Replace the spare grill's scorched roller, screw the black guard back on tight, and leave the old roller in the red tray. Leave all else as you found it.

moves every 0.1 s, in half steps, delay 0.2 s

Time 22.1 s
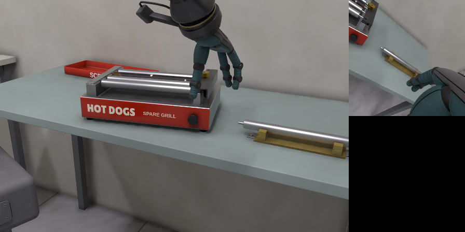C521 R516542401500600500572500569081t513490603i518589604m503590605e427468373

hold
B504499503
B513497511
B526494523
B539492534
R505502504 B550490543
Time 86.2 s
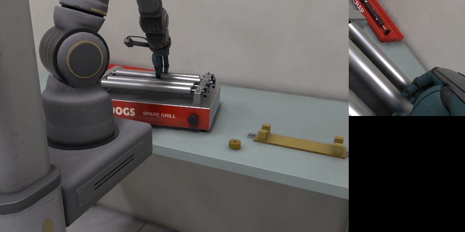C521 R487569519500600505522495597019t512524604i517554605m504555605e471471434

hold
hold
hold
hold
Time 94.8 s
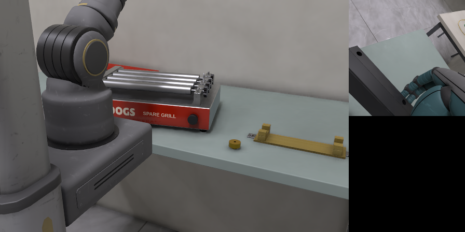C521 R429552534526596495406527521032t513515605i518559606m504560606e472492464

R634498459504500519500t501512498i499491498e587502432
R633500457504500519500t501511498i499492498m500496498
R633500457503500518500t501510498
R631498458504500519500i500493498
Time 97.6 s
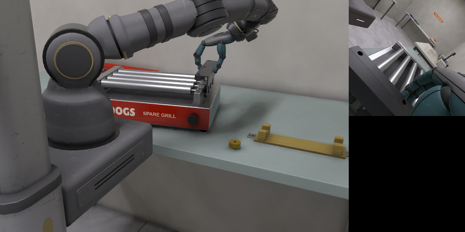C521 R522558506481598504404481520032t513515604i518559605m504560605e512513438

R500532500t501516497i499489498e506518498
R500526500e506518498
R500516500i500490498
Rt501515497
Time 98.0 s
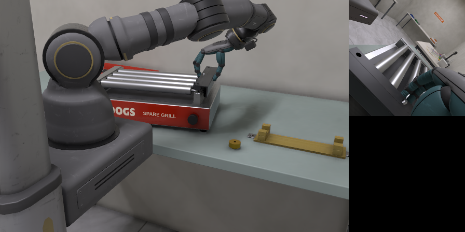C521 R522564506481598504404480520032t513515604i518559606m504560605e513515437

Rt501514498i500491498m500496499
Rt501513498i499492498m500497499
Rt500512498
Rt500509499i500494499
R500500500499500498500t500503500i500498500m500499500
R500500500498500497500t500499500i501500500m500501500
Rt500499500i500501500
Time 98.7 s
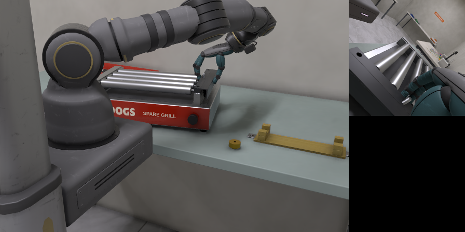C521 R522566506481598504404481520032t513514605i517559606m504560605e513517437

Rt500499500i500502500m500502500
R500490500t500498500i500503500m500503500
R500480500t500495500i500507500m500507500
R500462500i500508500
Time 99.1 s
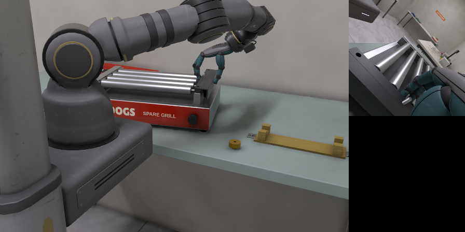C521 R522566506482598503404482521036t513512605i518561606m504561605e513516437

R500452497500502500500t500499500i500503500m500502500
R504454485500504497500t500503500i500501499m500501500
R510462467499508496500i500499499m500499500
R520478440497512492500
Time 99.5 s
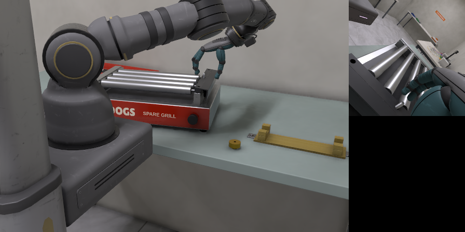C521 R522561506483598503404482521046t513508605i518568606m504567605e513514437

R529490415494518489500
R536496395495522486500
R538500388495524486500
R539506385495524486500
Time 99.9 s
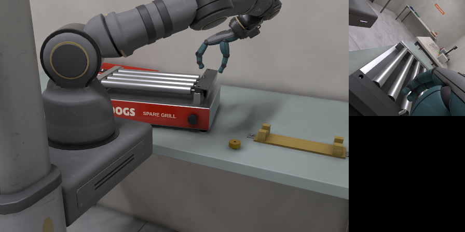C521 R525556497487599503405487527042t513512605i518567605m504566605e513507427

R536516388495522486500
R532538396496518488500
R524562406497512492500e488502431
R517586422496506495500e500522447
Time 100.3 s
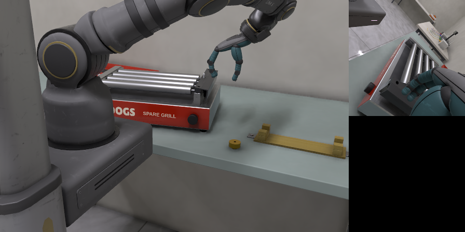C521 R532557478496600502409496541042t513512605i518567605m504566605e510499409

R512600436
R507600447
R505590454
R503568465500500500500
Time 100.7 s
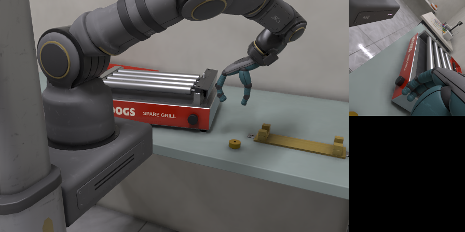C521 R536570463500600500411500546042t513512605i518567605m504566605e509501399

R502546479
R502524489
hold
hold
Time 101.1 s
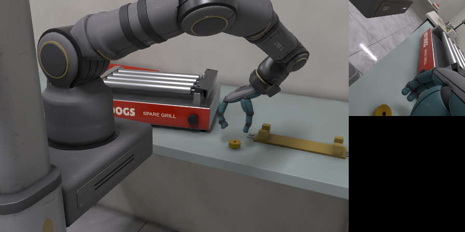C521 R537583456500600500411500546042t513512605i518567605m504566605e511506395

hold
R501506502
R501514502
R503526500
R503534500
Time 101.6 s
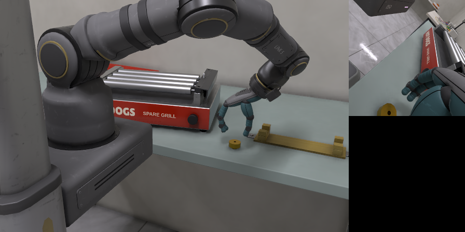C521 R537585455500600500411500546042t513512605i518567605m504566605e511507395

R502532499
R500526500
R500516500
R501510502t500503500i500497500m500497500
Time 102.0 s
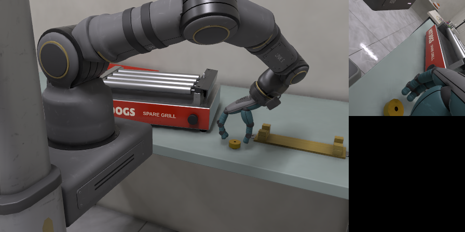C521 R537590455500600500411500546042t513512605i518567605m504566605e512510396

R501506502t500508500i500492500m500491500
R501506502t500511500i500490500m500495500
Rt500505500i500495500m500495500
R500502500t500505500i500496500m500496500
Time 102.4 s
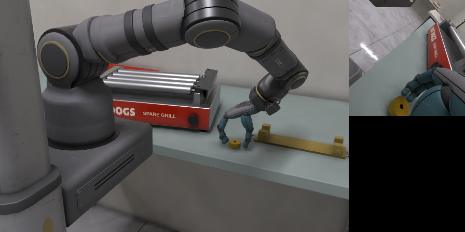C521 R537593455500600500411500546037t513514605i518564605m504563605e513511396

Rt500505498i500497499m500497499
Rt501518495i499489497m500494498
Rt503527489i499483494m500492496
R500498500t503524491i499484495m500493497
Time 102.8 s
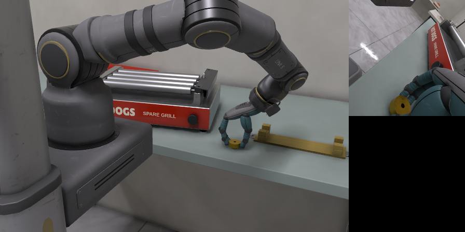C521 R537593455500600500411500546025t513520605i518558605m504557605e513511396

R500488500t503523492i499483495m500492498
R498474501t502520493m500493498
R500452503t502518494i500485496m501494498
R500430503t501512497i500490498m501497499
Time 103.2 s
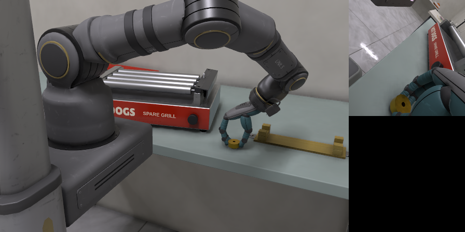C521 R537593455500600500411500546021t513524604i517558605m503556604e513511396

R501404502t500508498i500493498m501498499
R498388501t500507498e474452492
R498378507i500494498m500498499
R493380518500498500500t501507499m500499500
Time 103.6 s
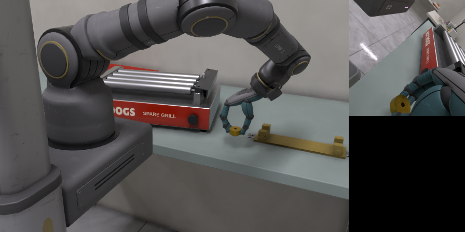C521 R537582455500600500411500546022t513523604i518558605m504556605e510505395

R489396541500494500500t501511497i500492498m500498499
R479420566498490501500t501515496i499489497m500496499
R472450592498486501500
R465474609500484500500t502515496i499488497
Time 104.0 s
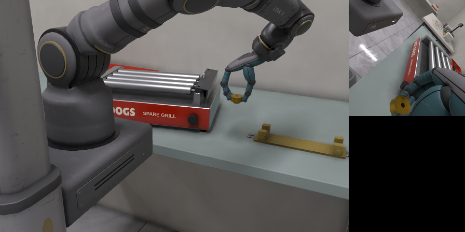C521 R536561457501600500411500545022t513522604i518557605m504556605e506497396

R462490619501484502500
R462498622501484502500i500489497
R460500620500484500500
R460500620502482499500t501513496i500490497m500497499
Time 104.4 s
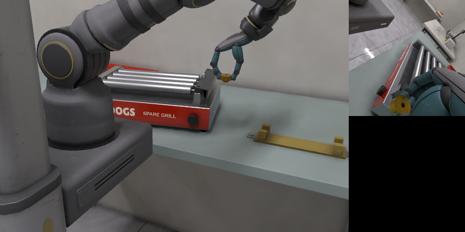C521 R531555475500600500407500537021t513522604i518557605m503555605e508496407

R463500613502484499500t501512497i499491498
R466500601500486500500
R475500576500490500500t501511497m500498499
R481498552500492500500
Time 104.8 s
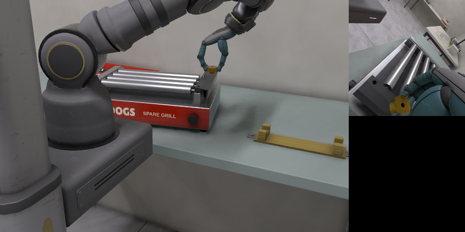C521 R524555496500600500404500527021t513522604i518557605m503555605e511501424

R492498526t501510498i500492498
hold
Rm500498500
R500500500502500499500
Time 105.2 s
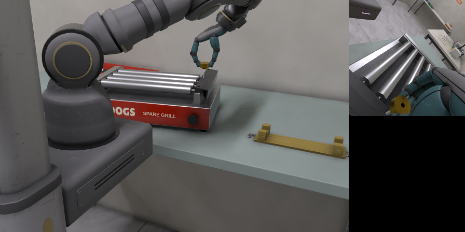C521 R520555506500600499402500522022t513522604i518557605m503556604e510504435

hold
Rt501509498i499493498
Rt501507498i499494498
R502506499t501507499
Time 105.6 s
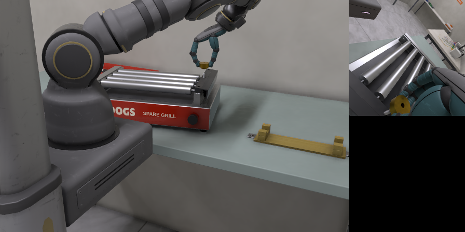C521 R520555507500600500402500522022t513522604i518557605m503556605e510504435

R503514498501500502500m500499500
R503522498t501509498m500499499
R502522499i500493499
R500522500
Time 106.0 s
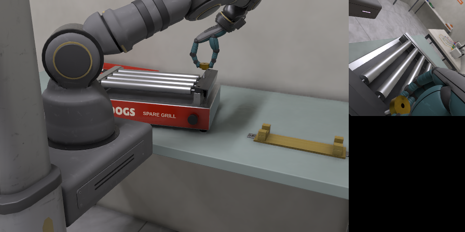C521 R520556507500600500402500522022t513521605i518557605m503555605e510504435

R500518500500502500500
R500514500500512500500
R500506500500526500500
R500502500500552500500t501507498i499494498e503476448
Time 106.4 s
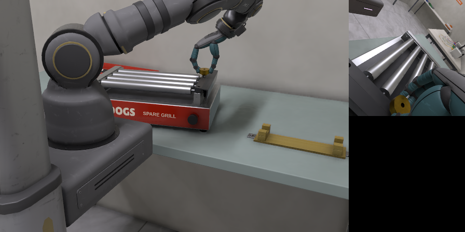C521 R520560506500600501402499522022t513522604i518557606m503556605e511506435

R502498499500576500500
R502498499500592500500t502507499
R502498499500594500500t502509498i500492498m501497500
R502500499500578500500t502513497i500489497m501496499
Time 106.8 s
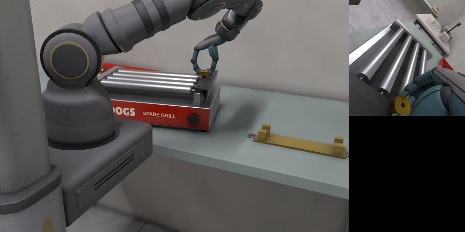C521 R520561507500600500412500547022t513522604i518558605m503556605e511502427

R500500497500556500500
R499500498500530500500
Rt501511497i499491498
Rt502510498
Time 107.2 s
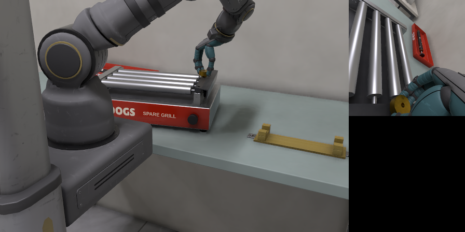C521 R520561506500600500444500583022t513522604i518557605m504556605e507493418

Rt502509498i499492498m500497499
hold
Rt502507499i499494499m500498500
R500500503t501502500i500498500m500499500
R498498507t500499500i500501500m500501500
R494498509t500499500i500501500m500501500
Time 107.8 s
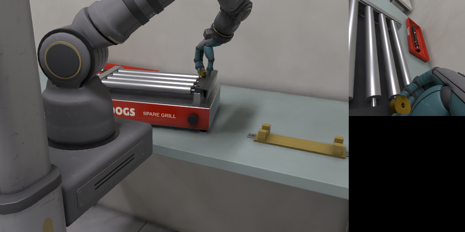C521 R520561506500600500448500585022t512522605i518558605m504556605e506491417

R493498510t500499500i500502500m500503500
R491498512t500499500i500503500m500503500
R491500512t500497499i500506500m500506500
R479500508t501495499i500507500m500508500
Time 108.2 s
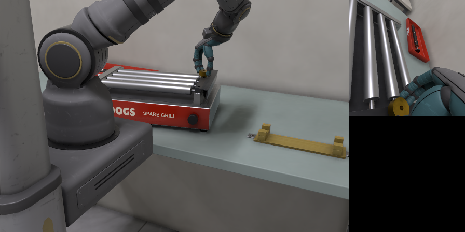C521 R519561507500600500448500586029t512517605i518559605m504558605e506491418

R468500507
R461498512t502500499
R464498522t503503500
R479498536t502506500
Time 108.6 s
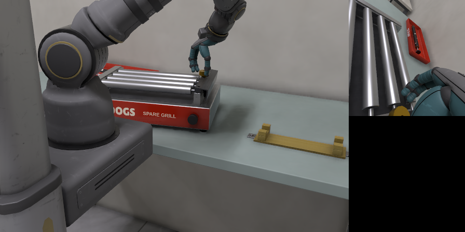C521 R516561509500600500448500585046t511507604i518566605m503565605e505490418

R494500542t500507500
R515500539t498508500
R530500533t495507500
R541502514t493504500
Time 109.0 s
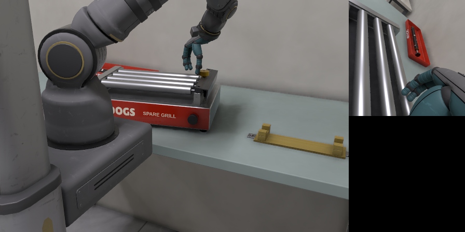C521 R512561514500600500448500586043t519510604i518566605m503566605e504490422

R543500497t493500500
R536500478t494497500
R525500466t496495500
R504502459t498493500
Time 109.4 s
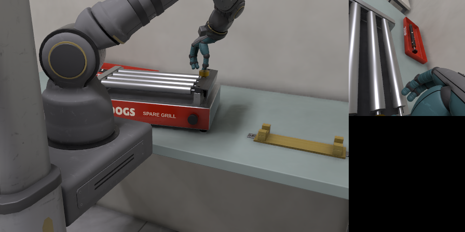C521 R518561516500600500448500585035t512519604i518566605m503566605e506493425

R488500461t500493501
R471500472t502493501
R460500487t505496501
R458500507t507499500
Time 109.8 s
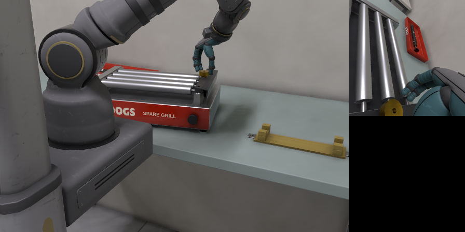C521 R519561510500600500448500586041t506512604i518566605m503566605e506492421

R462500523t508503500
R475500536t506506500
R493500543t503509500
R513500540t500509500
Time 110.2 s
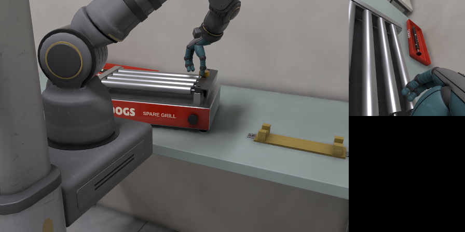C521 R513561510500600500448500585049t514505604i518566605m503566605e504489419

R529500531t497508500
R541500514t494505500
R543500497t493501500
R536502478t494498500
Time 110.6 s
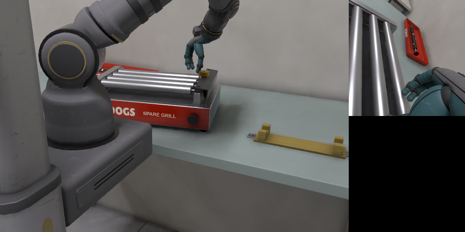C521 R514561516500600500448500586038t518516604i518566605m503566605e505491425

R525502466t495495501e508506471
R506502458t498493501e502496463
R488500461t500491501
R470500470t503492501
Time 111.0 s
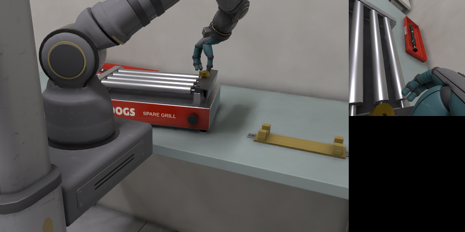C521 R520561513500600500448500585035t509519604i518566605m503566605e506493424

R458500484t506494501
R458500504t508498500
R463500521t508502500
R477500535t506505500
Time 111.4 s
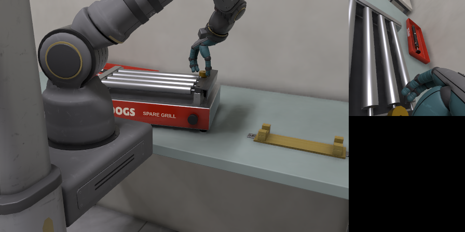C521 R516561509501600500448500585047t508506605i518566605m503566605e505491418

R491500542t503508500
R513500540t500509500
R529500531t496509500
R541502514
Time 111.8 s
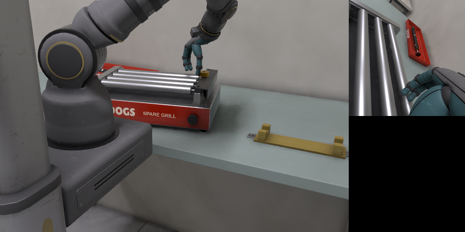C521 R512561514500600500448500585046t520508605i518566605m503566605e504490422

R543502497t492502500
R536502478t493499500
R525502464t494495500
R506502458t496493500
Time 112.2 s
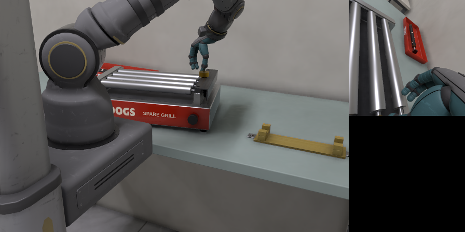C521 R518561516500600500448500585034t515520604i518566605m503566605e506493425

R491500459t499491500
R485500471t503491500
Rt507494501
Rt507497501
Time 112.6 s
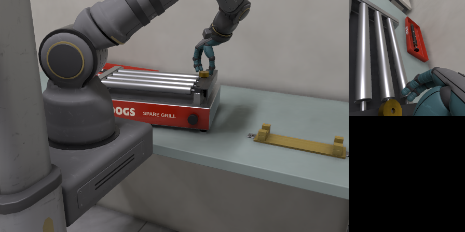C521 R520561510500600500448500585041t505513603i518566605m503566605e506493421

Rt507499501
Rt505501501
Rt503500500i500497500m500497500
R502500496t500501500i500491500m500492500
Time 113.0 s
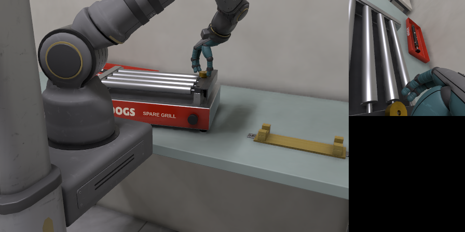C521 R519561509500600500448500585045t513508604i518566605m503566605e506491419

R506500491t499504500i500497500m500499500
R509500488t500519498i500490498m500495499
R509500488t502535491i499482494m500491497
Rt499502500i500496500m500495500
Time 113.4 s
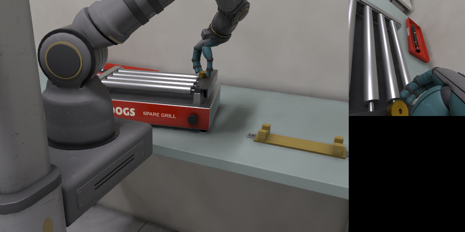C521 R519561508500600500448500585038t513510605i518561605m504562605e506491418

Rt499495500i500504501m500497501
Rt500510498i500494499m500499500
R502500499t502528491i499484495m500494498
Rt504540481i499475489m500489495
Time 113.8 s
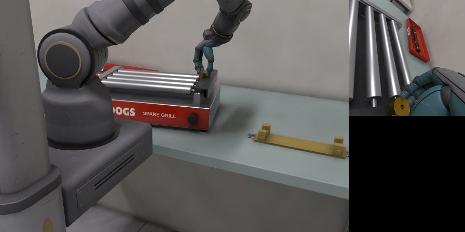C521 R520561507500600500448500585027t513517604i518558605m503557605e506491417

R500500500500504500500t503535484i499477491
R501500502500518500500t503532485m501488495
R500500503500540500500t502529488i498479492m501489496
R500500503500574500500t502525490i499483494m501491497
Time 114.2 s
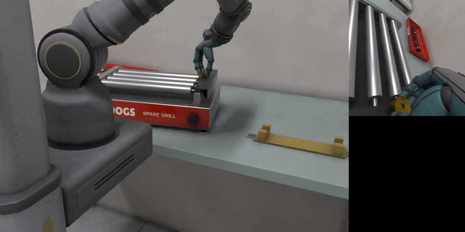C521 R520561506500600500449500586020t514523604i518556605m503556604e506491417

R501500502500602500500t501521493i499485496m500493498
R501502502500618500500t501518495i500488497m500496499
R500504500500618500500t500513496i499491497m500497499
R502502499500608500500t500510497i500493498m501498499e375440570
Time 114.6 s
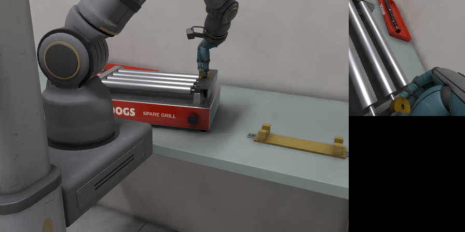C521 R520561506500600500492500600021t513522604i518556605m503556605e498483416

R502502499500592500500t501509498i500494498m501497499
R502500499500580500500t501510498i500492498e414480555
R500500500500576500500t502517495i499487496m500494498
R502500499500582500500t503522493i499485495m500492497
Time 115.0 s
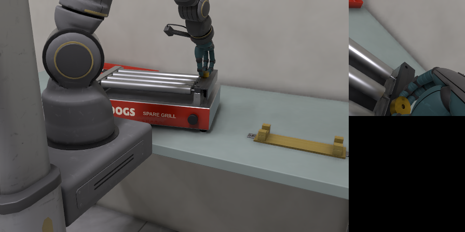C521 R520562506500600500552500585023t512522604i518556605m504557605e476471427

R502500499500590500500
R503500500499600498500i499484495
R503500500498612497500t503520493
R503500500496624498500t503519494i498486496m500492498
